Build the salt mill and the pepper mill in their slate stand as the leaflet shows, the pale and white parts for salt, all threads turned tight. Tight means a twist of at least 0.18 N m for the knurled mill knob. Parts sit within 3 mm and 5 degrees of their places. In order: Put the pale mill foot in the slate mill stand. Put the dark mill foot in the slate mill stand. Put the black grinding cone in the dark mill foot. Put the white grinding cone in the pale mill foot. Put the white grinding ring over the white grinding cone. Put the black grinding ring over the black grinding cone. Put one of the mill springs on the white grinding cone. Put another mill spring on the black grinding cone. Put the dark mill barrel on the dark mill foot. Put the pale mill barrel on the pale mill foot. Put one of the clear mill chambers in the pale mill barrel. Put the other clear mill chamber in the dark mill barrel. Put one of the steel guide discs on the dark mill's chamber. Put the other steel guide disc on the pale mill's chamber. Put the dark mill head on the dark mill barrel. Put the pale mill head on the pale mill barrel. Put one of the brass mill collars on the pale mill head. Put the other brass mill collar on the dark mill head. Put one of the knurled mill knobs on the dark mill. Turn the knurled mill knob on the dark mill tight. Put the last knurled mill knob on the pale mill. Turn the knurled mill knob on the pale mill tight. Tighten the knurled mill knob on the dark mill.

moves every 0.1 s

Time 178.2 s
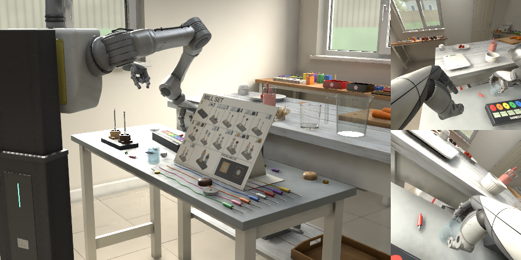C512 R493614793499600501590500543042t514522634i526580635m507581635r489544567e499503725 L435568833530587460420499440016t515472634i516426636m506453580r489457571e321530796

Rt501522495r500500497
R500497499t501521495m500489497r500501497
R500489499t501520496i498490498r500501497
R498480499500499500500t501519496m500490497r500501497
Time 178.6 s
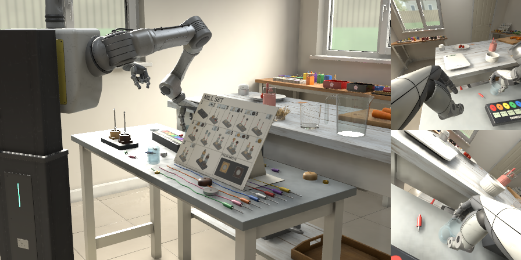C512 R493611793500600501590500543042t514522634i526579636m507581635r489545563e499502724 L435568833530587460420499440016t515472634i516426636m506453580r489457571e321530796

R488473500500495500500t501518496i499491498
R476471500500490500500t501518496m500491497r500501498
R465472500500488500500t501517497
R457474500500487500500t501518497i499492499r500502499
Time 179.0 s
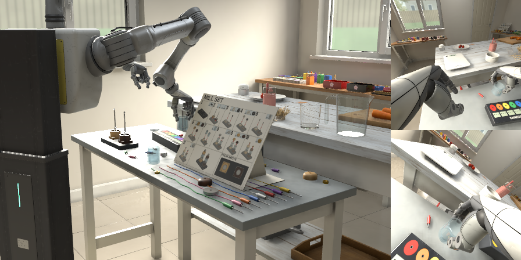C512 R482600793500600501583500556042t514521634i526579635m507580635r489546560e498494723 L435568832530587460420499440016t515472634i516426636m506453580r489457571e321530796

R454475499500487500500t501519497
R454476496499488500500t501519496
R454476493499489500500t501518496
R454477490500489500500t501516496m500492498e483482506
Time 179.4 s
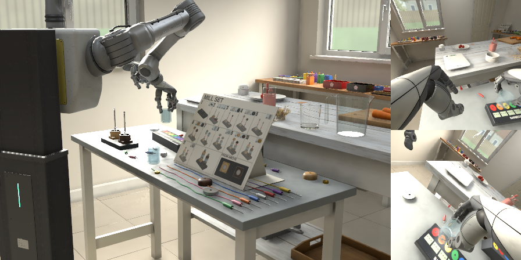C512 R463590792500600500572500569042t514522634i527580636m507580635r489547560e493486725 L435568833530587460420499440016t515472634i516426636m506453580r489457571e321530796

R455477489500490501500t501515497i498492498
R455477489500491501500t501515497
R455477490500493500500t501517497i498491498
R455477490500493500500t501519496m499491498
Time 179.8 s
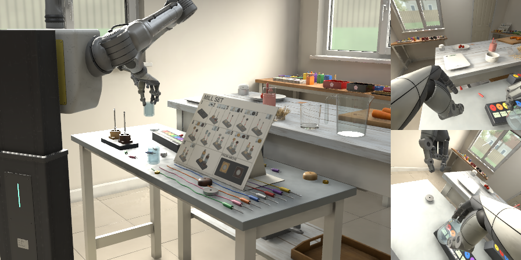C512 R446582788500600501564499577042t514521634i526580635m507580635r489547560e485478727 L435568833530587460420499440016t515472634i516426636m506453580r489457571e321530796

R454477490499493500500t502521496i499490498m499490498
R454478490499493501500t502521496
R454479491500493501500t502521496
R456480491500493500500t501519496i498490498e474488507
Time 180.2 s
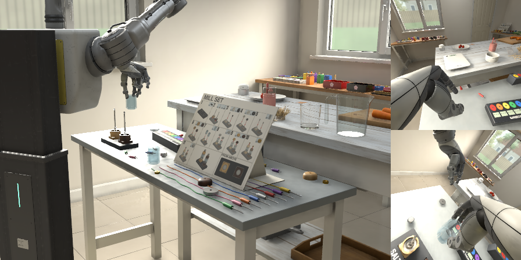C512 R426573785499600500556500583042t514522634i526580635m506580635r489547560e475472730 L435568833530587460420499440016t515472634i516426636m506453580r489457571e321530796

R464486492500493500500t501518496m501491497e478491506
R474493494500493500500t501517497i498491499m501492498
R485497496500495501500t501517497
R494498497500497501500t501516497
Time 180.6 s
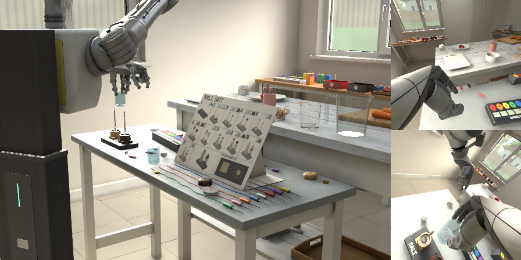C512 R414569783500600500547500588042t514521634i526580636m507580635r489547560e468469732 L435568833530587460420499440016t515472634i516426636m506453580r489457571e321530796

R499499498t501516497i499492498
Rt501515497m500493498
R500499499t501514497i499493498
Rt501515497
Rt501517497i499492499m500492498
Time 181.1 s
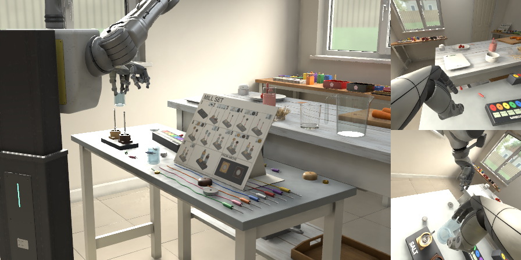C512 R414569783499600500547500588042t514521634i526579635m507580635r489547560e468469732 L435568833530587460420499440016t515472634i516426636m506453580r489457571e321530796

Rt502521496i498490499m500491498
Rt502521495i498490498
Rt501520496
Rt501518496
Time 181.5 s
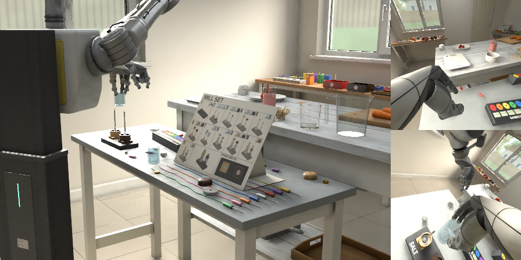C512 R414569783499600500547500588042t514522634i526580635m507580635r489547560e468469732 L435568833530587460420499440016t515472634i516426636m506453580r489457571e321530796

Rt501518496i499491498
R501499498t501517496
Rt501518496
R501499498t501518496
Rt501519496i498490498
Rt501520496
Rt501520496
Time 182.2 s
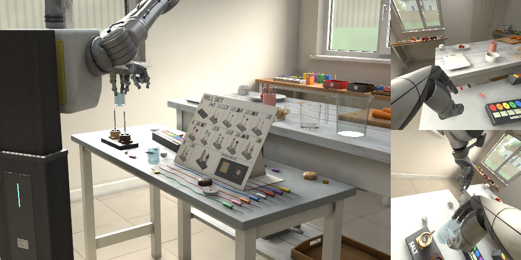C512 R414569783499600500547500588042t514521634i526579635m507580635r489547560e468469732 L435568833530587460420499440016t515472634i516426636m506453580r489457571e321530796

R496499500500500499500t501520496
R488500504501500496500t501520496
R482503506502500495500t501519496
R482507506503500495500t501519496
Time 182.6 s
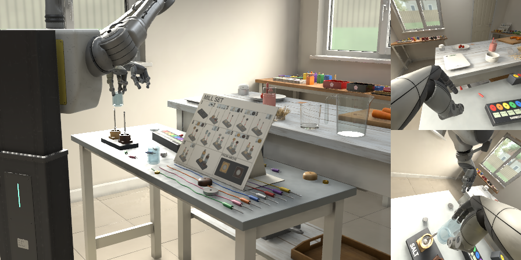C512 R410570784504600501547497588042t514521634i526579635m507580635r489547560e461469735 L435568833530587460420499440016t515472634i516426636m506453580r489457571e321530796

R488510504t501519496
R496510501501500498500t501520496m500491497
R501510499t501520496
R501512498t501520496
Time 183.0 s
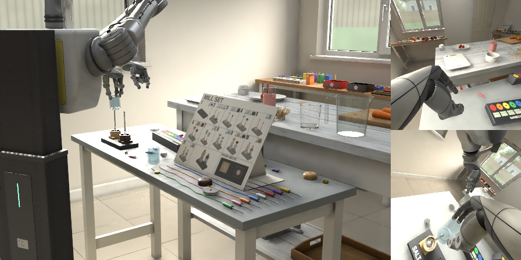C512 R407574786507600503547494588042t514521634i526579635m507580635r489547560e456472738 L435568833530587460420499440016t515472634i516426636m506453580r489457571e321530796

R500518498t501520496
R500527498t501520496
R500535499t501520496
R501538499t501520496
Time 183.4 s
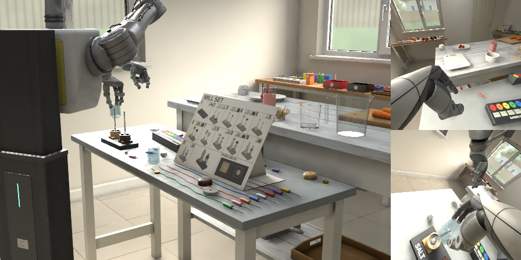C512 R407585786507600503547494588042t514521634i526579635m507580635r489547560e454480742 L435568833530587460420499440016t515472634i516426636m506453580r489457571e321530796

R501535498t501520496
R501530498t501520496
R500522498t501520496
R500515498t501520496
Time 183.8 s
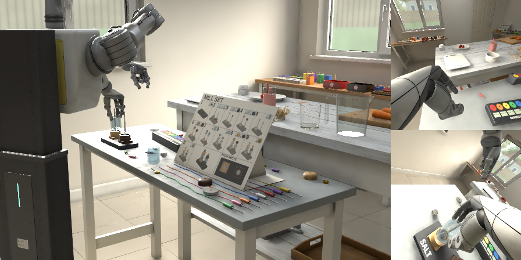C512 R407599786507600503547494588042t514521634i526579635m507580635r489547560e452490745 L435568833530587460420499440016t515472634i516426636m506453580r489457571e321530796

R501509498t501520496
Rt502523495m500491498
R503507499t502523495i499489498m500490498
Rt502524495
